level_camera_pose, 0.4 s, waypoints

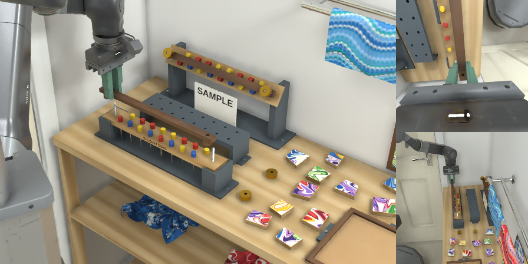R -191 795 1305, 0 100 0, -62 0 -78, 17. Camera 944, 0 57 82, 100 -1 0
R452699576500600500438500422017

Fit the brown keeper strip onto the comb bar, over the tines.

R456702581500600500438500422000
